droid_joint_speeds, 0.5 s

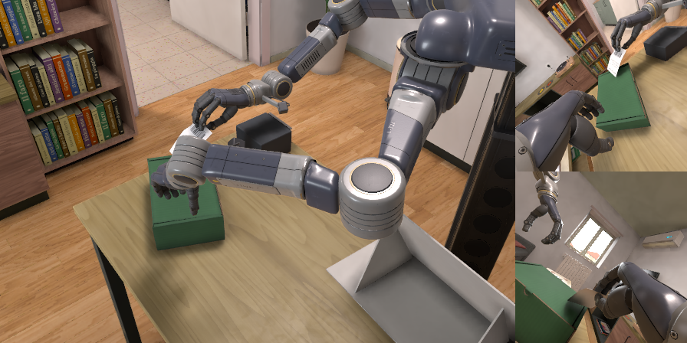R joints 15 67 -112 65 85 27 -8, 598 131 155, 46 63 -63, 38 50 78, 0, tips 16 43 120, 21 57 124, 4 60 124, -13 58 122, -28 60 109. L joints 78 82 -94 76 113 -57 -47, 504 401 175, 0 -7 -100, -80 59 -4, 50, tips 15 -14 124, 21 -79 126, 4 -80 125, -12 -80 122, -27 -82 109. Torso joints 586. Base. Camera 78 1048 903, 29 -70 -65, -93 -37 -1

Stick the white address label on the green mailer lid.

[-0.28, -0.37, 0.45, 0.04, 0.94, 0.10, -1.30, 1.00, 0.000, 0.006, 0.000, 0.000, -0.004, -0.001, 0.000, -0.004, 0.000, 0.000, -0.005, 0.000, 0.000, -0.006, 0.000, 0.00, 0.00, 0.00, 0.00, 0.00, 0.00, 0.00, 0.48, 0.000, 0.000, 0.000, 0.000, 0.000, 0.000, 0.000, 0.000, 0.000, 0.000, 0.000, 0.000, 0.000, 0.000, 0.000, 0.000, 0.000, 0.000, 0.000]
